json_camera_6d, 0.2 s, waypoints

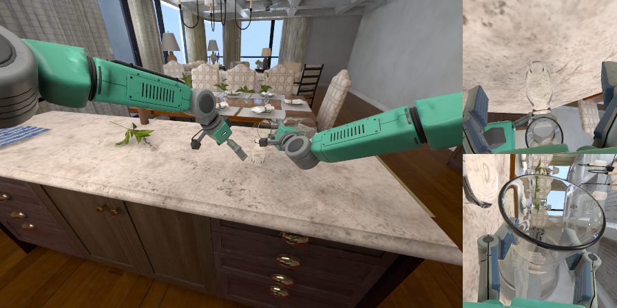R 163 -99 681, -17 -44 88, 16 -89 -42, 53. L 2 -13 617, 42 57 71, -62 -40 68, 116. Base. Head 0 30. Camera 406, 0 -86 -51
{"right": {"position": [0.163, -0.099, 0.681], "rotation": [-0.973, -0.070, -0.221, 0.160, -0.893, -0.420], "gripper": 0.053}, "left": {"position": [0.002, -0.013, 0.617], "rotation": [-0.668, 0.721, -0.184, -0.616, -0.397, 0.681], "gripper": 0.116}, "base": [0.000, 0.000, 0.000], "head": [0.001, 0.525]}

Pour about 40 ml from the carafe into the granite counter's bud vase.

{"right": {"position": [0.163, -0.101, 0.679], "rotation": [-0.977, -0.045, -0.209, 0.134, -0.890, -0.437], "gripper": 0.044}, "left": {"position": [0.001, -0.013, 0.616], "rotation": [-0.668, 0.722, -0.184, -0.616, -0.397, 0.680], "gripper": 0.116}, "base": [0.000, 0.000, 0.000], "head": [0.001, 0.525]}
